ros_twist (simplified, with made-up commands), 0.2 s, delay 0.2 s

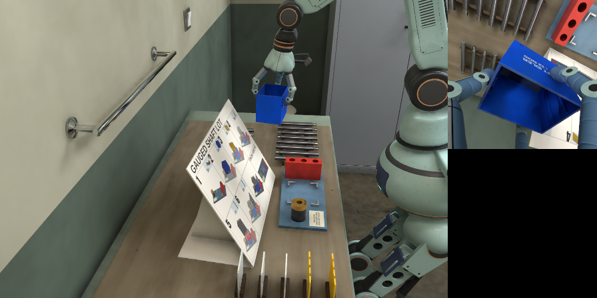R 417 -31 267, 16 -3 -99, 14 99 0, 84, tips 0 -49 146, 45 24 146, -44 23 146. Base. Camera 351 1222 750, 16 -87 -47, -99 -16 -3

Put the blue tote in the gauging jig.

twist: {linear: {x: -0.139, y: 0.177, z: -0.089}, angular: {x: 0.00, y: -0.01, z: 0.18}}
gripper: {position: 0.070}
thumb: {thumb_x: 0.000, thumb_y: 0.000, thumb_z: 0.000}
index: {index_x: 0.000, index_y: 0.000, index_z: 0.000}
middle: {middle_x: 0.000, middle_y: 0.000, middle_z: 0.000}
cmd_vel: {linear: {x: 0.000, y: 0.000}, angular: {z: 0.00}}
